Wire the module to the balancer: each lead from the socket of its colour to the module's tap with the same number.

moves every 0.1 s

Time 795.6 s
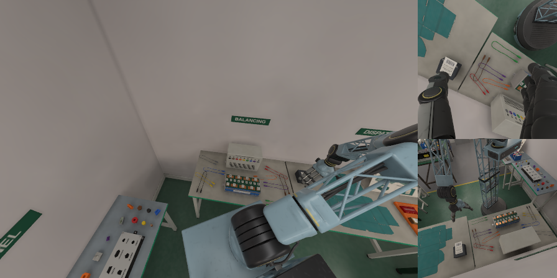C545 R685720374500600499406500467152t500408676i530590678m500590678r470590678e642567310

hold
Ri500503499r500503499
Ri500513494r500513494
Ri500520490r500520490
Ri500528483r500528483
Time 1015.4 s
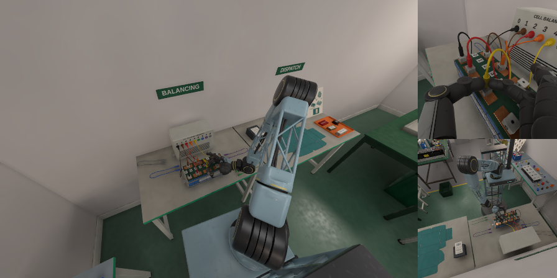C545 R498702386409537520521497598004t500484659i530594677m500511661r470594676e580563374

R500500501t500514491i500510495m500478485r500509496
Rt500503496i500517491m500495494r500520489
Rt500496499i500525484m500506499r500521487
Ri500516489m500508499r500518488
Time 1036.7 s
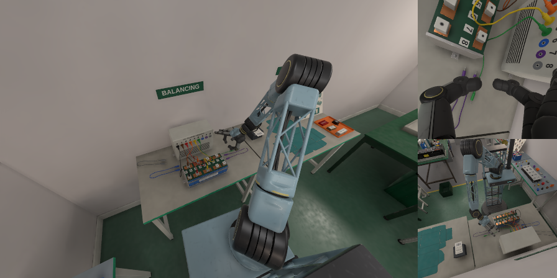C545 R536697432452587509442461571019t500478658i530625657m500520661r470625657e569542360

R515514512496516478500e453494507
R514514513497516478500e452498508
R510513513499514480500e450501509
R507512512500513482500e448503510
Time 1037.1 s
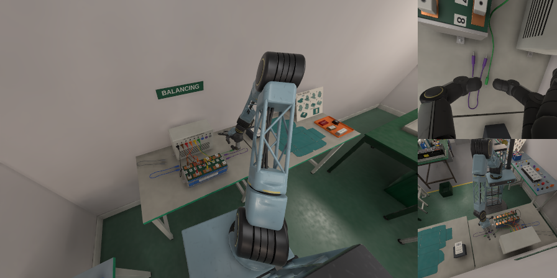C545 R543702437481597512451480585019t500478658i530625657m500520661r470625657e552541363

R507512511501511483500e446506511
R506513512502510483500e444510511
R504513513502510484500e441514511
R503513513502510484500e438519510
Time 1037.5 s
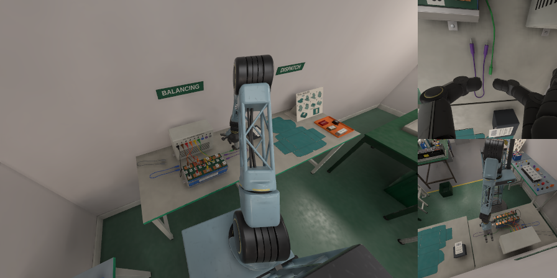C545 R547708441503599514461488591019t500478658i530625657m500520661r470625657e532544368

R503514514503510484500e436523510
R503515514504509484500e435528509
R502516515504508484500e433534509
R502521514504508485500
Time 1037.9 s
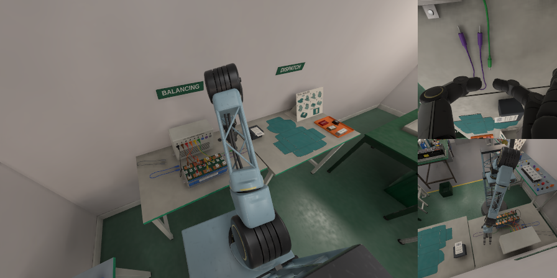C545 R549713447525596516472492596019t500478658i530625657m500520661r470625657e509554372

R501522512503507487500
R500519508502504491500
R500512505502501495500
R500507501501500498500
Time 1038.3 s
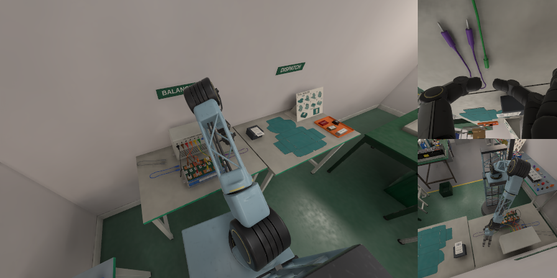C545 R550720450538591516478492597019t500478658i530625657m500520661r470625657e493567374

hold
R499501500
hold
R500501500
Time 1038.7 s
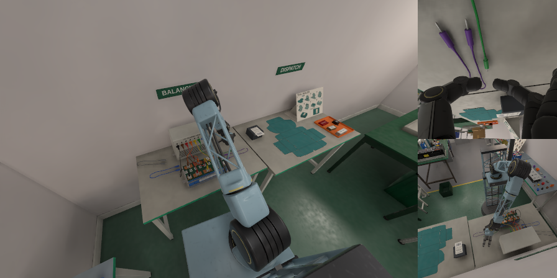C545 R550721450538591516478492597019t500478658i530625657m500520661r470625657e492568375

R500508500500498500500
R500516501500495500500
R500525501500493500500
R501528501500492501500
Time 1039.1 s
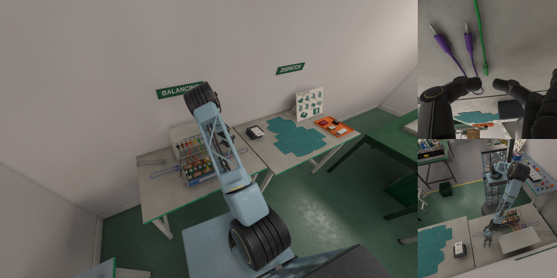C545 R550728451537591519471492595019t500478658i530625657m500520661r470625657e493571377

R501527500500494501500
R500520501500496501500
R500513500
R500507500
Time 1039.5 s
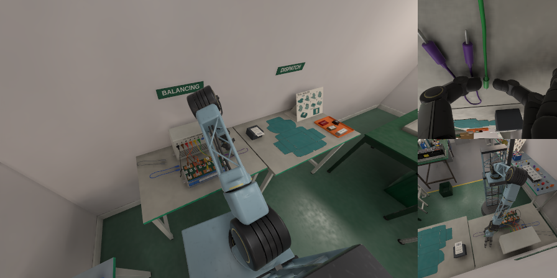C545 R551736451535591520467492594019t500478658i530625657m500520661r470625657e495577380

R500504499
hold
hold
R500501500t500501500m500498499
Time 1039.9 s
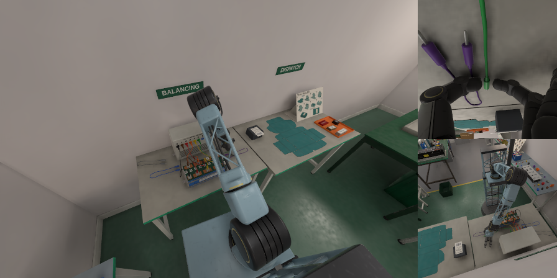C545 R550736451535591520467492594019t500478658i530625657m500520661r470625657e495577381

Rt500504500m500494499
hold
Rt500504500m500495500
Rt500499500m500495500
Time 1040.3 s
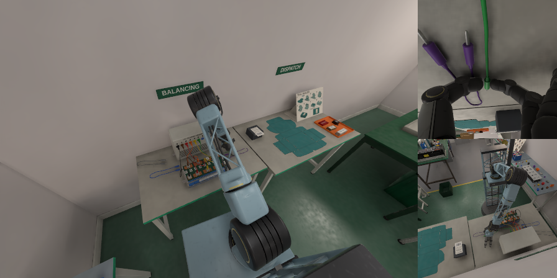C545 R551736451535591520467492594011t500480658i530625657m500514660r470625657e495577381

Rm500495500
Rm500495500
Rm500495500
Rt500504499i500498502m500496498r500498502
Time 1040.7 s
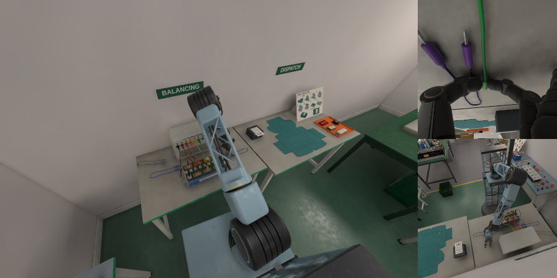C545 R550736451535591520467492594007t500479658i530625657m500509660r470625657e495577381

Rt500505499i500496504m500496498r500496503
Ri500495504
Rt500505499i500498502m500496498r500497502
Ri500499501m500495497r500496503
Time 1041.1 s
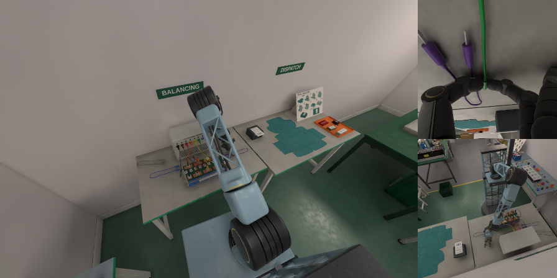C545 R551736451535591520467492594005t500481658i530619662m500509660r470620660e496577381

Rt500506498i500501499m500494497r500496504
Rm500493497r500496504
Rt500506497i500499501m500492496r500496503
Rt500507497i500497502m500491495r500500499
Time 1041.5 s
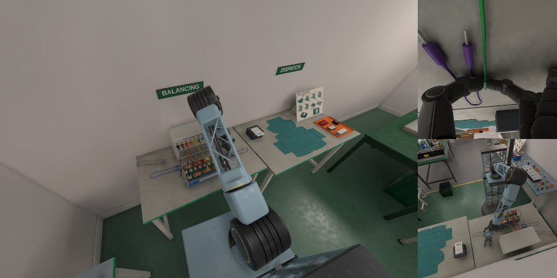C545 R551736451535591520467492594005t500481658i530620662m500509660r470615665e495577381

hold
Rt500508497m500489494r500498502
Rt500508496i500495504r500496503
Rt500509496i500494505m500488493r500494504
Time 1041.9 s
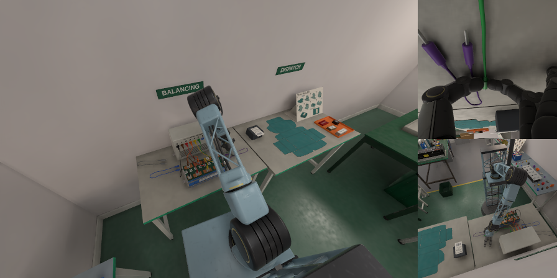C545 R551736451535591520467492594005t500481658i530617663m500509660r470614666e496577381

Rm500487492r500499501
Rt500510495i500497502m500486492r500498501
Ri500499501r500497502
Rt500511495i500498501m500484491r500499500
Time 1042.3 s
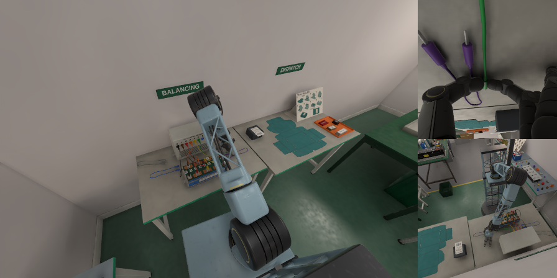C545 R550736451535591521467491594005t500482658i530617664m500509660r470610668e496577381

Rt500511494i500497502m500484490r500498501
hold
R500501500t500512493i500494504m500482489r500496502
R500497500
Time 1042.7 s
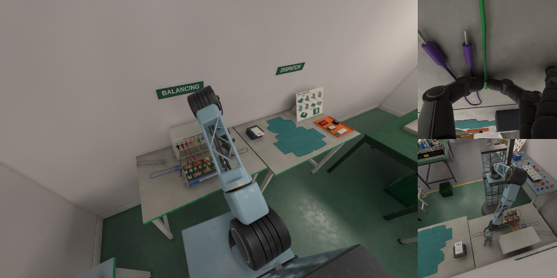C545 R550736451535591521467492594004t500482658i530616664m500509660r470608669e496577381

R499491500t500513493i500493505m500481488r500497502
R498481499500500501500t500514492i500492505m500480487
R496470497500501503500i500493505m500479486r500496502
R494460494500502506500t500511494i500492505m500483490r500492504
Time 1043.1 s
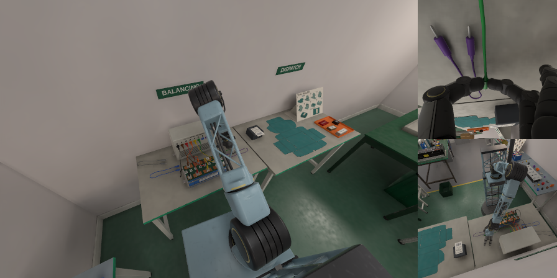C545 R549727450533592521468490594004t500482659i530607670m500509661r470604671e498570378

R491453491500502509500i500492504m500483489r500492504e530450479
R488448489500503512500t500514492i500495503m500479486r500494503e536446475
R485447486500503515500t500516490i500495502m500476483r500496502e538446471
R483447484500504518500i500495502e540448468
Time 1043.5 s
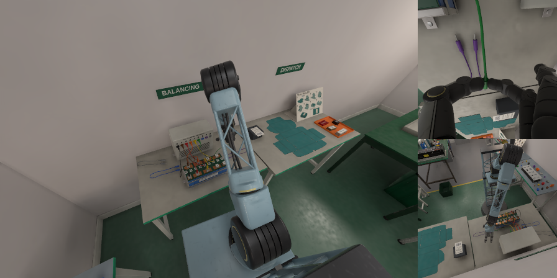C545 R543707445517596521473484595004t500482659i530599674m500509661r470597675e510550368

R480447481499505521500i500497501m500475482r500499501e542452465
R477448480499505523500t500517489r500501500e543457464
R475451478498505525500i500501499m500474481e545462465
R474456478497505526500t500518489m500473481e547469469
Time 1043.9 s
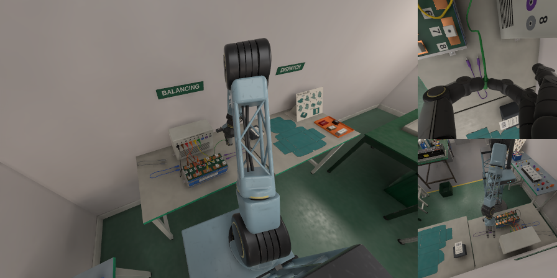C545 R533687437489597520486479597004t500482659i530597675m500509661r470598675e525532354

R474462478497506527500t500518488i500501500m500473480e547476474
R474469477497506527500
R474475476496505527500t500519487i500499501m500472478r500499500
R473482477495504526500
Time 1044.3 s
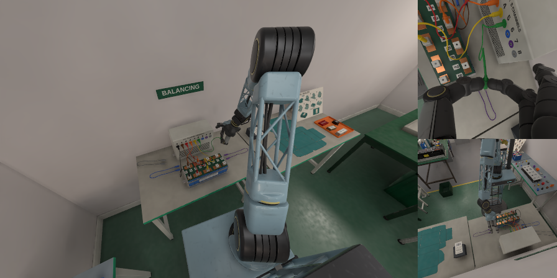C545 R522675428458589518500480598004t500482659i530598675m500509661r470597675e541524344

R473488478495504526500t500520486i500498501m500470477r500498501
R473495478495504527500
R474501477494504527500i500498501
R474510477493504527500
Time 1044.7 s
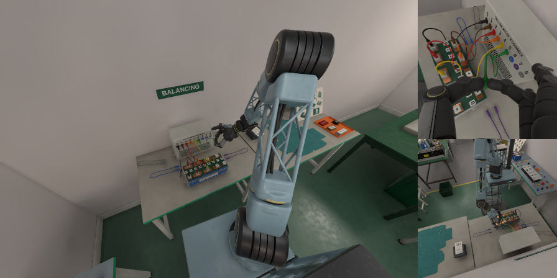C545 R510673419431571515511489599004t500482659i530596676m500509661r470596676e553526346

R472519477493503526500e530531533
R474527478494502524500e536540539
R478532481495502521500e538547540
R484533486496502516500
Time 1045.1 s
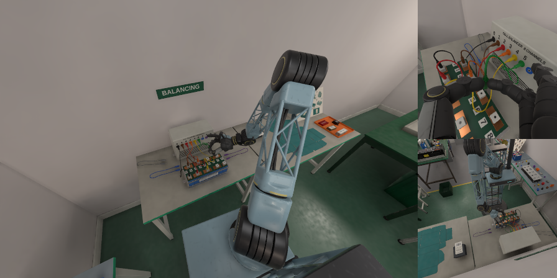C545 R500682411413548513516501599004t500482659i530596676m500509661r470596676e566539359

R489531490497501511500
R494525495498500506500
R498518497t500517489i500497501m500474481r500497501
R500510499t500514491i500495502m500479485r500494502
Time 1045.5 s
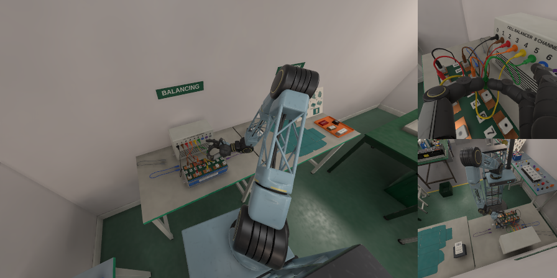C545 R498691409410541512516505599004t500482659i530594677m500509661r470594676e572552368

Rt500511494i500495502m500484490r500494502
Rt500510494i500498501r500498501
Ri500501500r500502500
hold
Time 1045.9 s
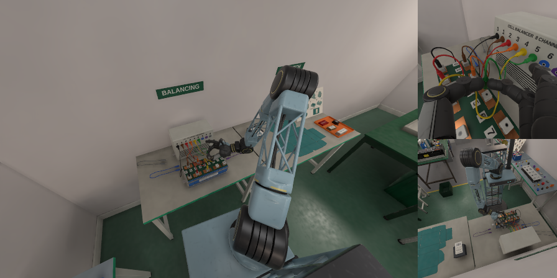C545 R498692409410542512516505599004t500482659i530592678m500509661r470592678e573553369

Ri500502499r500502499
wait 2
R500506501502500500500
R500511501503500500500
R501515502
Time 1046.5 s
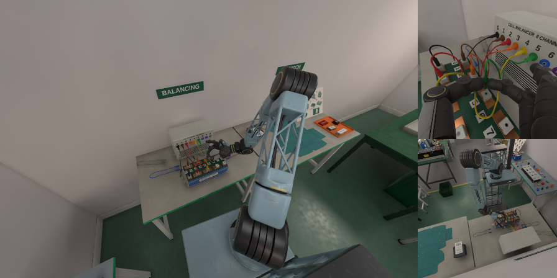C545 R498694409410541513516502599004t500482659i530593677m500509661r470593677e574555370

R501515501502500500500
R500513500
R500509500
hold
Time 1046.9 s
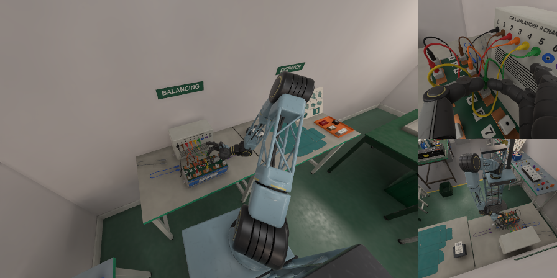C545 R498699409410541514516501599004t500482659i530594677m500509661r470593677e575560373

Rt500511493i500501499m500483489r500501500
R500501500t500513492m500480487
Rt500515491m500478485
Rt500517489m500475482
R500502500t500519487m500471478
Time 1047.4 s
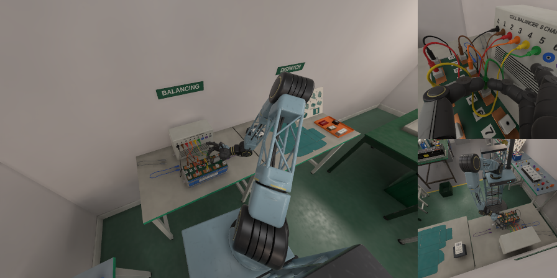C545 R498699409410541514516501599004t500482659i530594676m500509661r470594677e575560373

R500504500t500520487m500470477
R499507500
R499508500t500520486
R499509500
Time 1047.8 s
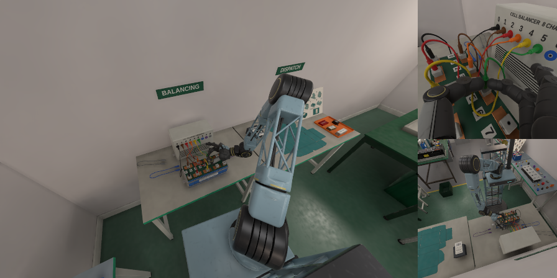C545 R498701410410541514516501599004t500482659i530594676m500509661r470594677e576561374

R499510500
R499508500
hold
hold
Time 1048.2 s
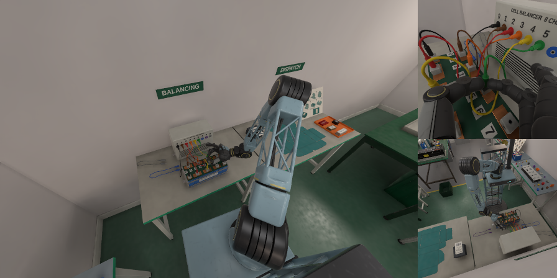C545 R498703409410541514516501599004t500482659i530594676m500509661r470594677e576563375

hold
Rt500519488i500503499m500472480r500503498
R498501501t500511493i500515493m500486489r500515492
Rt500501498i500518490m500502497r500524486
Rt500497499i500521487m500509499r500521486
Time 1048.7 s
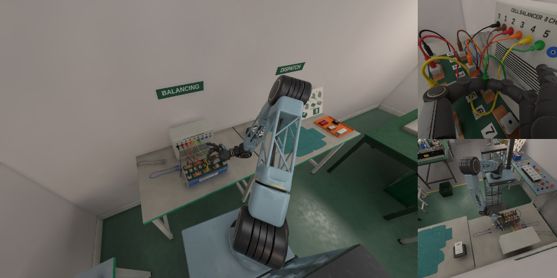C545 R498703409410541514516501599005t500482658i530606671m500510660r470608670e576563375

Ri500516489m500510500r500515489
Ri500512490r500506495
R498498499499500500500t500498500m500503501
R497496499498500500500i500505496r500505496
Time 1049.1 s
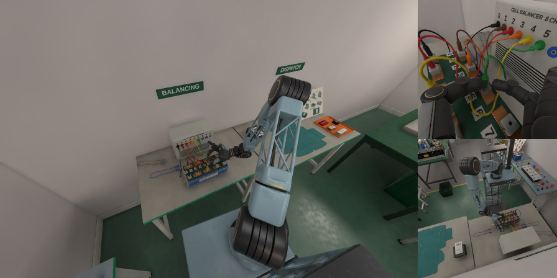C545 R498703409410541514516501599016t500480658i530620661m500519660r470622660e576563375

R496495499497500500500m500499500
R496495499t500500501i500505496
R497497499i500504496
R499499499499500500500t500501500i500502498
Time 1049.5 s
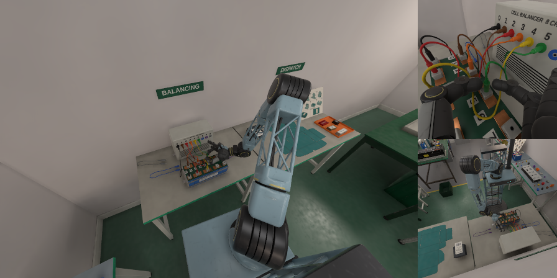C545 R496701409410542513516504599016t500479658i530624658m500519660r470623659e574561375

hold
R500500500
hold
Rt500503500m500496500
Rt500505500m500495500
Rm500495500
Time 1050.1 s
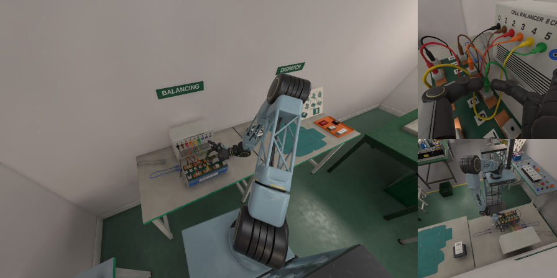C545 R496701409410542512516505599011t500481658i530625657m500516660r470623659e574561375

Rt500499500m500495500
Rt500503498i500499501m500494497
Rt500510494i500494505m500483490r500498501
Rt500518489i500493506m500474481r500495504
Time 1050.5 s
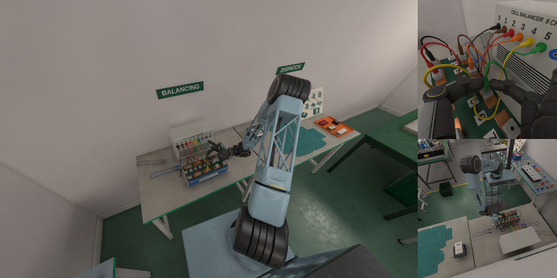C545 R496701409410542512516505599007t500483658i530624658m500513660r470622660e574561374

Rt500519489i500493506m500472480r500492506
Rt500518489i500492506r500494505
Ri500492506r500496503
Ri500492506r500498501
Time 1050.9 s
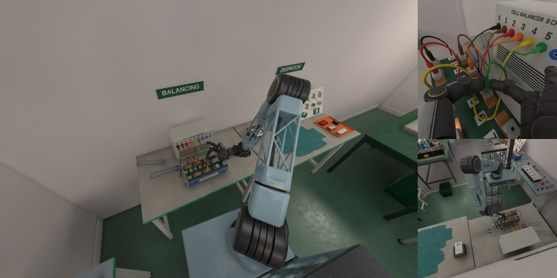C545 R496701409410542512516505599005t500485657i530614666m500513659r470611668e574562375

Ri500492505r500498501
Ri500492505r500498501
Ri500493504r500495503
R500501500i500493504r500494503
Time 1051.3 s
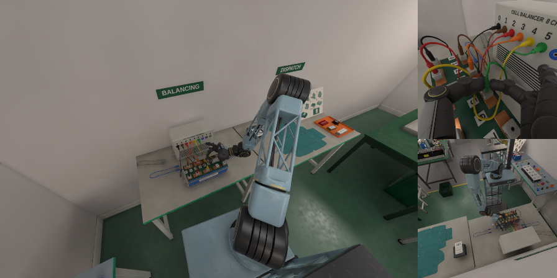C545 R496701409410542512516504599005t500485657i530605672m500513659r470607670e574562375

R500503500
R500505500i500495502r500496502
R500508500r500495503
R499512500i500497501r500495503
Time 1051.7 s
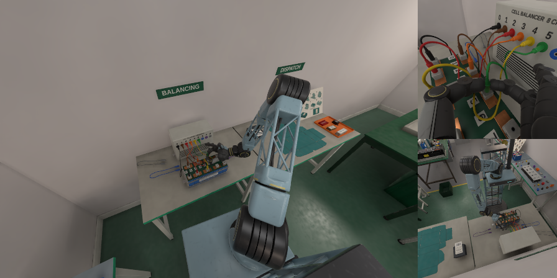C545 R496702409410541512516504599005t500485656i530598675m500513659r470601674e574562375

R499515500i500496501r500496502
R499517500
hold
R500512501
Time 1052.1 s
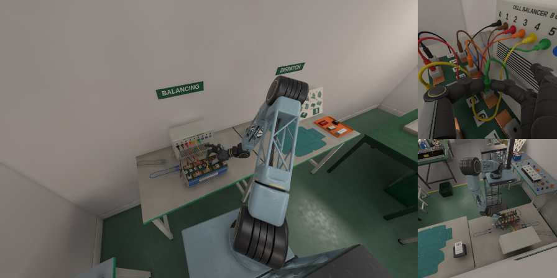C545 R495704409410542513516504599005t500485655i530594676m500513658r470597676e574564377

hold
hold
R500509501t500515493i500504499m500475485r500502499
R500507501t500507497i500512494m500487493r500506497
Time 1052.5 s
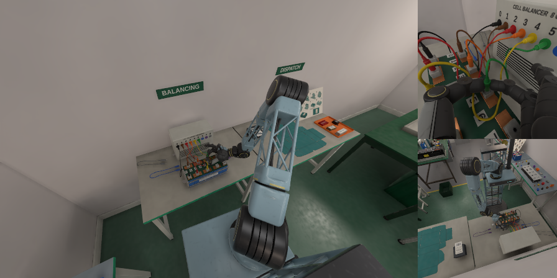C545 R495704409410542513516504599005t500485655i530596675m500513658r470598675e574564377

R500505501t500497501i500522488m500502500r500517490
R499503501t500494502i500521487m500507502r500523484
R499501500t500493502i500516489m500508502r500520485
R500496500t500494502i500511491m500507502r500513490
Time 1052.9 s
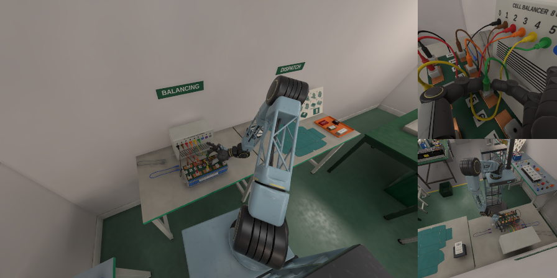C545 R495704409410542512516505599017t500479657i530619662m500519660r470620660e575564376

R505494499500500498500t500497502m500503501
R510492498500500495500t500499501
R514487495499500490500t500501500m500499500
R515483492499499486500
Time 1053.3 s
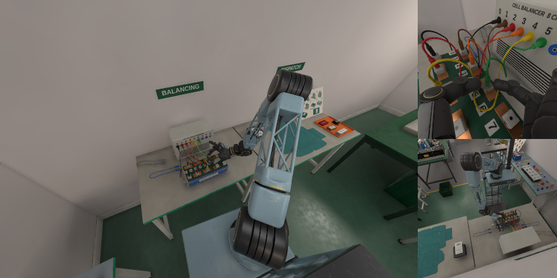C545 R500701408414550512516504599020t500477658i530624657m500521660r470625657e572557372

R513479492499498482500e473450468
R510477491498498479500e466448463
R507475491498497478500e457448460
R505474489499497477500
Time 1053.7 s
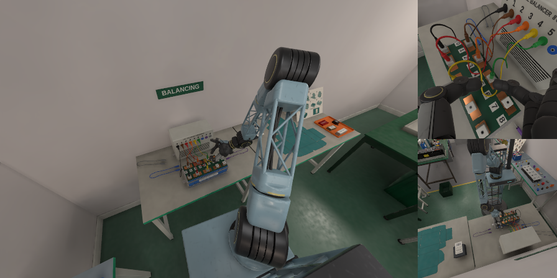C545 R504692404431572509514502599019t500478658i530625657m500520660r470625657e560538359

R504472490499496477500e456456454
R504470489499496477500e462460452
R502469490499495478500e467466453
R497471490500494479500e468472457
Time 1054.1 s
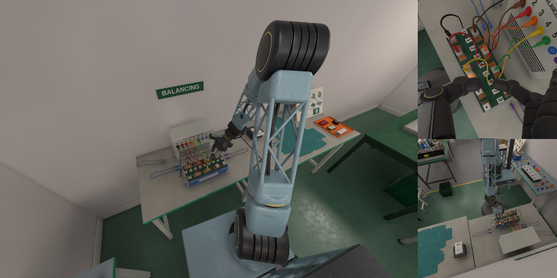C545 R506681399455589505509499600019t500478658i530625657m500520660r470625657e545521340

R491473490501492480500e470478460
R481474491503490482500e473482464
R470477491505488484500e476486469
R457482491506486487500e479490478
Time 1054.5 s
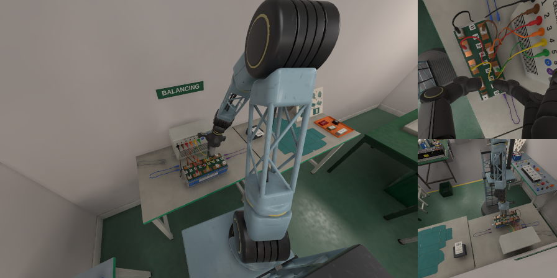C545 R498672395476597505494494600019t500478658i530625657m500520660r470625657e534514326

R449488489506486488500e481495485
R446493489506488489500e480498492
R445496487506490490500e478501497
R442501485505491490500e474504504
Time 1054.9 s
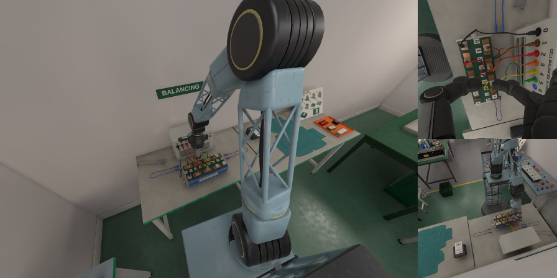C545 R477669391490599510477488597019t500478658i530625657m500520660r470625657e526513322

R441507484505491489500e470509511
R441514486505491488500e465515520
R443519488505492487500e462521528
R450525493504493488500e457525528
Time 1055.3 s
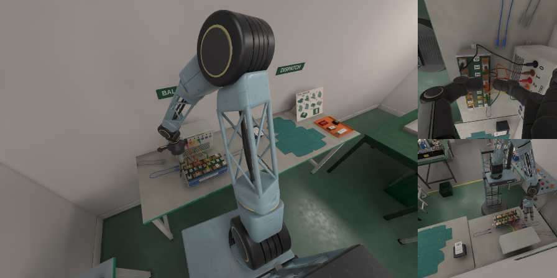C545 R454675386506598517463487592019t500478658i530625657m500520660r470625657e513518329

R457528497504494489500e453526523
R464533500504494490500e449529519
R469540505504495490500e447534521
R474549511504495489500e445541523
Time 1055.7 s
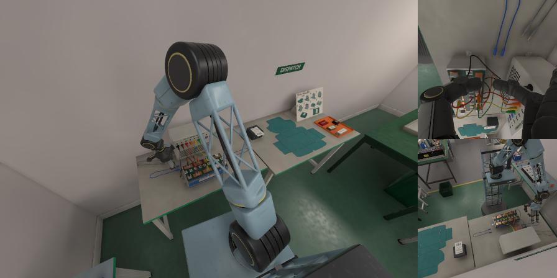C545 R440689388519596522455489588019t500478658i530625657m500520660r470625657e493530338

R483556519504495490500
R492559524503495491500
R500556524502496493500
R503551522502497495500
